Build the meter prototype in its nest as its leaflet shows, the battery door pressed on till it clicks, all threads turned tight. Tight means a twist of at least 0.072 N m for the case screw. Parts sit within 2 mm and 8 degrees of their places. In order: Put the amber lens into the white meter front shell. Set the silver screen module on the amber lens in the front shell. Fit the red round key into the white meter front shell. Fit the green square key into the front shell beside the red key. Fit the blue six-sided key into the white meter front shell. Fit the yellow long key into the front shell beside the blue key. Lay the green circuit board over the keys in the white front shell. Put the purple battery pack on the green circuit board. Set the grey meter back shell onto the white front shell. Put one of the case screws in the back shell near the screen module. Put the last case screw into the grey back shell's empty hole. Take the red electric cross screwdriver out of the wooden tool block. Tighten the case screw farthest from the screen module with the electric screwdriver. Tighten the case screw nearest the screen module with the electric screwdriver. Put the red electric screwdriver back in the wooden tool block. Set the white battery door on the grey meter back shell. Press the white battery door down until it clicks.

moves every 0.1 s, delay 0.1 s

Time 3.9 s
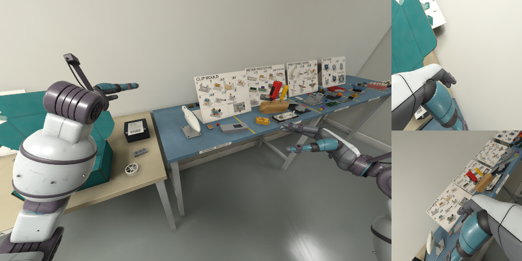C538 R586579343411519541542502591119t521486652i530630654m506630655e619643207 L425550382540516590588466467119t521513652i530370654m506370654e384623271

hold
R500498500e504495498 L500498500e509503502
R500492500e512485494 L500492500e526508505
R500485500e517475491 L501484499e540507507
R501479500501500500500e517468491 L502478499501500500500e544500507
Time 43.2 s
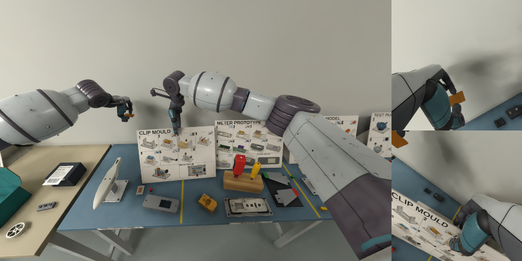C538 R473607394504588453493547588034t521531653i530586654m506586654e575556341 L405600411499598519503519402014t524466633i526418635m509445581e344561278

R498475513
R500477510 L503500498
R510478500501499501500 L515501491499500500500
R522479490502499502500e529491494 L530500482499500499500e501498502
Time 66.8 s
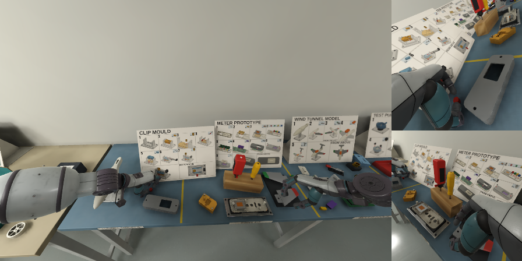C538 R607650321462591483460500592034t521531653i530586654m506586654e673542217 L440670341507600506433509426011t524464633i526419635m509445593e337562263

Li500504500
Lt500498500i501504500
Lt500498500i501504500
Lt500498500i501504500
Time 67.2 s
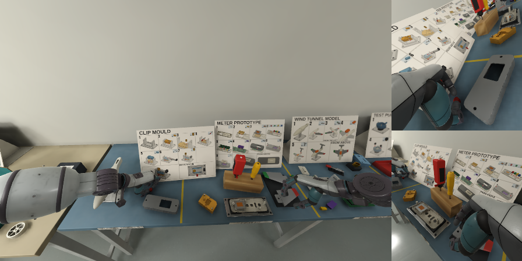C538 R607650321462591483460500592034t521531653i530586654m506586654e673542217 L440670341507600506433509426004t524460633i527425635m509445593e337562263

Lt500497500i500504500
Lt500496500i500504500
Lt500500499i499500500
Lt500498498i500502498m500500497
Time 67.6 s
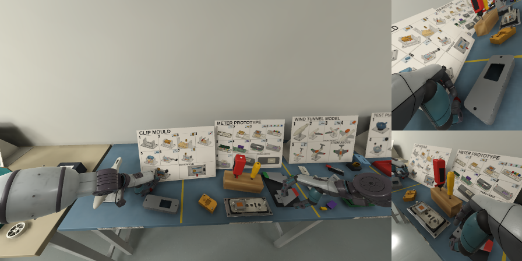C538 R607650321462591483460500592034t521531653i530586654m506586654e673542217 L441670341507600506433509426001t524458634i527428636m509445593e337562263

Li501503498m500501496
Lt501497499i501504498
Lm500500496
Lm500500496
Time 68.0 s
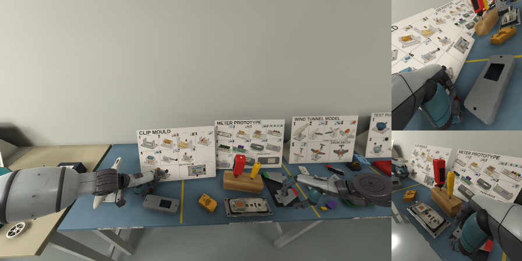C538 R607650321462591483460500592034t521531653i530586654m506586654e673542217 L440670341507600506433509426001t524459633i527428635m509446590e337562263

L500500500m500500496
Lt500496499m500500496
L500498500
L500486500m500500497
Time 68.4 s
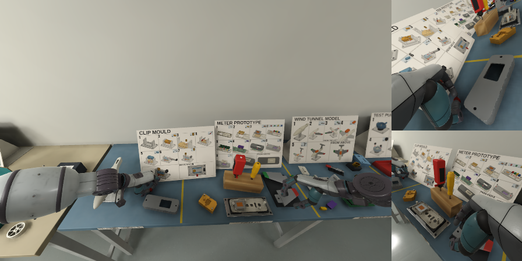C538 R607650321462591483460500592034t521531653i530586654m506586654e673542217 L440670341507600506433509426001t524459633i527428635m509446585e337562263

L500472500500499500500m500499497
L500459500500496500500e494482489
L501455499500492500500e494484487
L501456499500487500500
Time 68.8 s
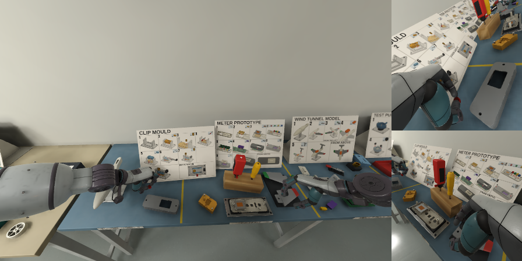C538 R607650321462591483460500592034t521531653i530586654m506586654e673542217 L440658341506600506436509424002t524458633i527428635m509445581e335556258

L501462498500484500500
L501475497500483501500
L502486498500482501500
L502495498500482500500
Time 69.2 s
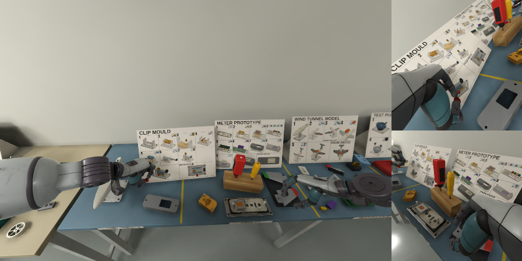C538 R607650321462591483460500592034t521531653i530586654m506586654e673542218 L441644340504600507454508412002t524458633i527428635m509445581e333556255

L502498498500482500500
L501500498500482500500
L502500498500482500500e506505515
L501500498500482501500
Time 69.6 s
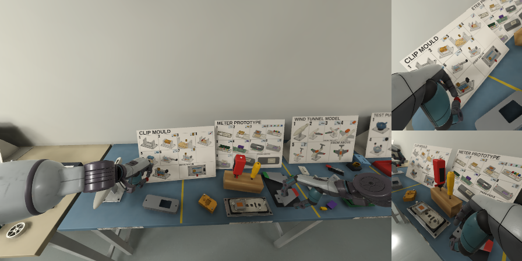C538 R607650321462591483460500592034t521531653i530586654m506586654e673542217 L441643339503600508479508403002t524458633i527428635m509445581e335559259

L502499499500483501500
L502501499500486501500
L501501499500489501500
hold
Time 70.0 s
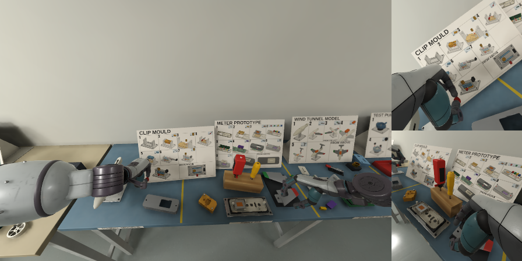C538 R607650321462591483460500592034t521531653i530586654m506586654e673542218 L441643339501600508501508400002t524458633i527428635m509445581e338562265

hold
hold
hold
hold
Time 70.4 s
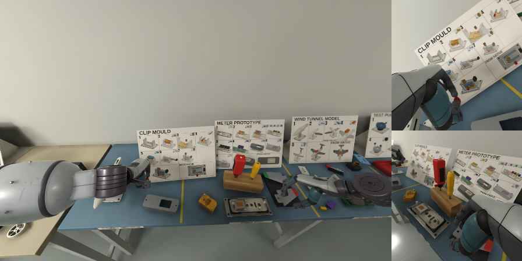C538 R607650321462591483460500592034t521531653i530586654m506586654e673542218 L441643339500600508504508400002t524458633i527428635m509445581e338562266

L501500500
L501501500
hold
hold
hold
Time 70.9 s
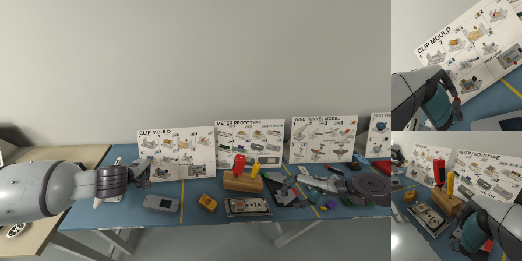C538 R607650321462591483460500592034t521531653i530586654m506586654e673542218 L442644339500600508504508400002t524458633i527428635m509445581e338562266

hold
B500498500
B499495500
B498493500
R501501500500500501500 B498491500
B498489500
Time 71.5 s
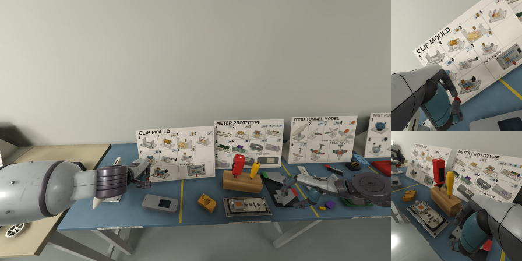C538 R608650321462591483460500592034t521531653i530586654m506586654e674542217 L442644339500600508504508400002t524458633i527428635m509445581e339562266

B497486500
B496484500
B495482500
R501500499 B495480500
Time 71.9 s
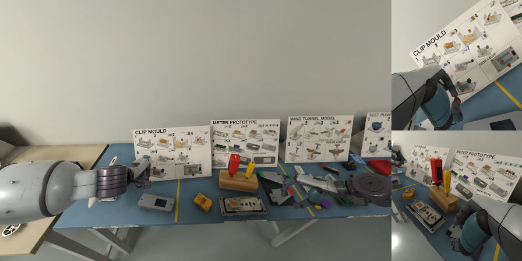C538 R607650321461591483460500592034t521531653i530586654m506586654e674542217 L442644339500600508504508400002t524458633i527428635m509445581e339562265

B495478500
B495476500
B494474500
B493472500
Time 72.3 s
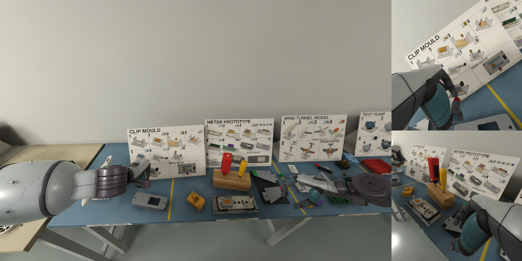C538 R607650321461591483460500592034t521531653i530586654m506586654e675542217 L442644339500600508504508400002t524458633i527428635m509445581e340562266

B493470500
B493468500
B492467500
B492465500
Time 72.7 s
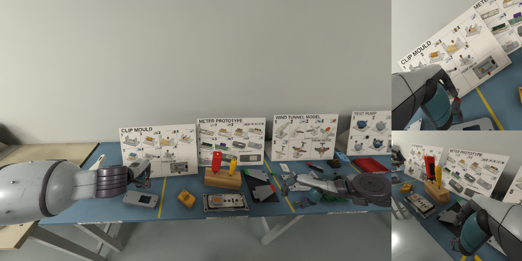C538 R607650321461591483460500592034t521531653i530586654m506586654e675542217 L442644339500600508504508400002t524458633i527428635m509445581e340562266

B492464500
B491463500
B491462501
B491461501
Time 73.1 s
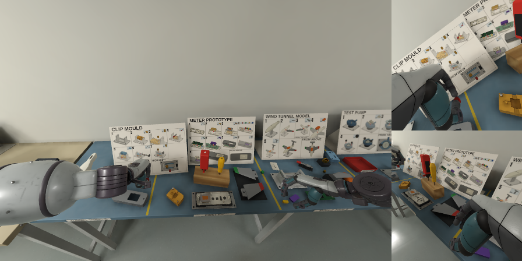C538 R607650321461591483460500592034t521531653i530586654m506586654e675542217 L442644339500600508504508400002t524458633i527428635m509445581e340562265

B491460500
B490459500
B490458500
B490457500
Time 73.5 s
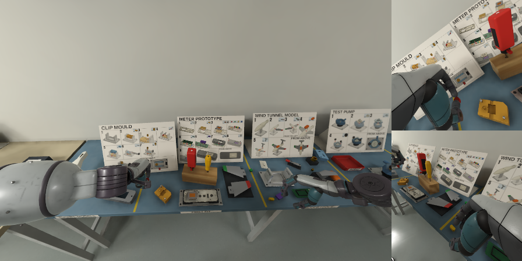C538 R607650321461591483460500592034t521531653i530586654m506586654e675542217 L442644339500600508504508400002t524458633i527428635m509445581e340562265

B490457500
B490457500
B490457500
B490457500
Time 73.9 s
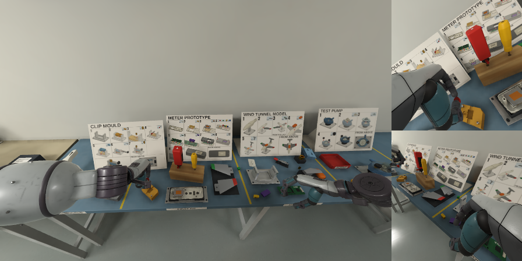C538 R607650321461591483460500592034t521531653i530586654m506586654e675542217 L441644339500600508504508400002t524458633i527428635m509445581e340562266

B490457500
B490457500
B490458500
B490458500
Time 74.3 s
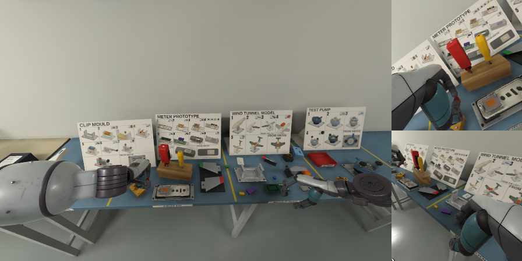C538 R607650321461591483460500592034t521531653i530586654m506586654e673542218 L442644339500600508504508400002t524458633i527428635m509445581e338562266

B490459500
B491460500
B491461500
B491461500
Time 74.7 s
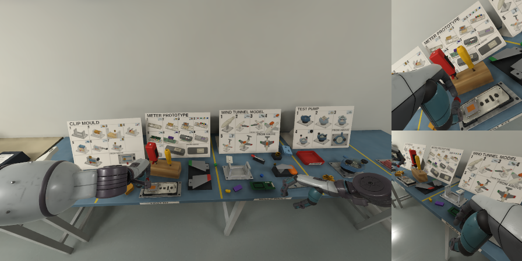C538 R607650321461591483460500592034t521531653i530586654m506586654e675542217 L441644339500600508504508400002t524458633i527428635m509445581e340562266

B491462500
B491463500
B492465500
B492467501
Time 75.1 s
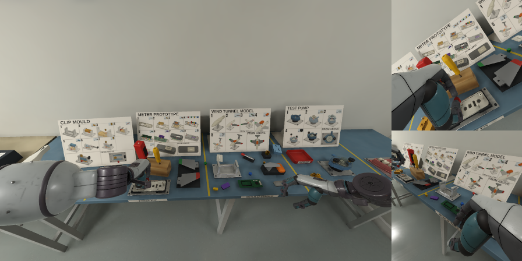C538 R607650321461591483460500592034t521531653i530586654m506586654e675542217 L441644339500600508504508400002t524458633i527428635m509445581e340562266

B493468501
B493470500
B493471500
B493473500
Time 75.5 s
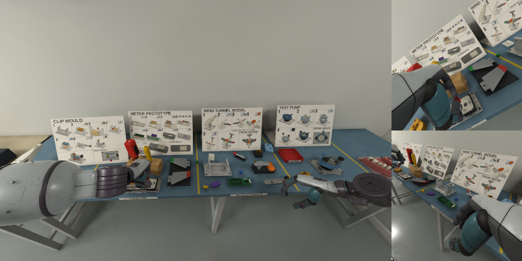C538 R607650321461591483460500592034t521531653i530586654m506586654e673542218 L442644339500600508504508400002t524458633i527428635m509445581e338562266

B494475500
B495477500
B495479500
B496481500
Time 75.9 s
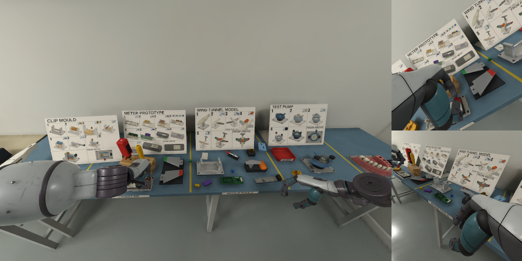C538 R607650321461591483460500592034t521531653i530586654m506586654e674542218 L441644339500600508504508400002t524458633i527428635m509445581e339562266

B496484500
B497486500
B497488500
B498490500
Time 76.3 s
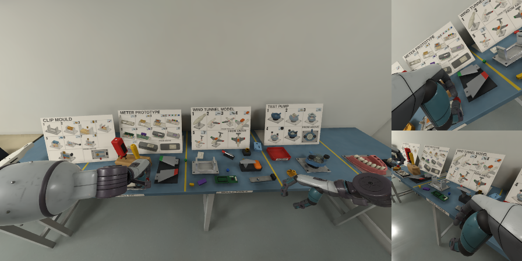C538 R607650321461591483460500592034t521531653i530586654m506586654e673542218 L441644339500600508504508400002t524458633i527428635m509445581e338562266

B498492500
B499495500
hold
hold
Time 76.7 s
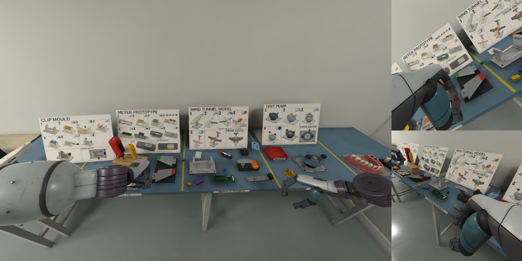C538 R607650321461591483460500592034t521531653i530586654m506586654e673542218 L441644339500600508504508400002t524458633i527428635m509445581e338562266

hold
R483500503 L499485500
R466500506 L499471501500499500500
R451500509 L492467503500494500500
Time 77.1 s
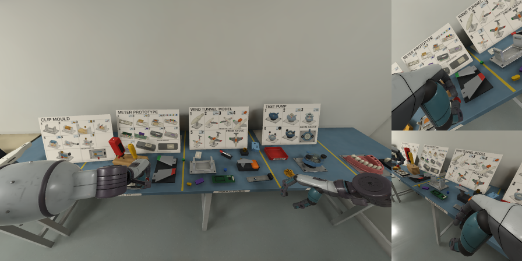C538 R606650322461591483460500592035t521531653i530586654m506586654e673542218 L442642338500600508504508400002t524458633i527428635m509445581e338562265

R446501510 L483477505500488500500
R442500510 L477487507500483500500
R441499510 L475496508500482500500e501496502
R442499510 L474500508499481501500
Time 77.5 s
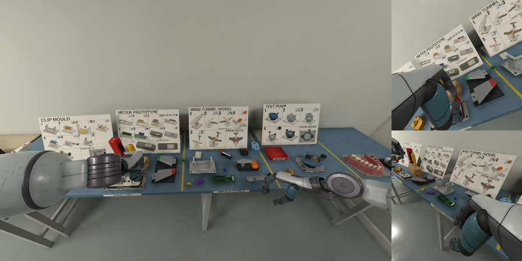C538 R584651325462591483460501591035t521531653i530586654m506586654e673547230 L436632340499600508518508402002t524458633i527428635m509445581e336558263

R443500511 L474500509500481501500
R444501510 L475500509500481501500
R443500510 L475501508500481501500
R444500510e487527543 L474501508500481501500
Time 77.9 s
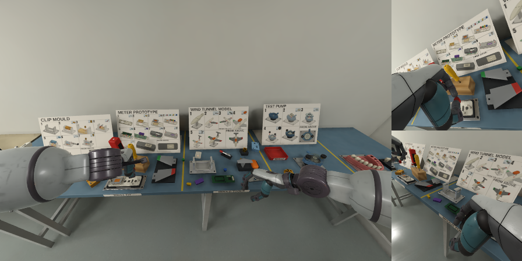C538 R557651330462591483460501591035t521531653i530586654m506586654e670561249 L424632344496600507546508412002t524458633i527428635m509445581e337558265

R443500510e483528546 L474502509500481500500
R443500511 L474508509500481500500
R443501510 L474517508499481501500
R444501510 L475530508499482501500e506509511
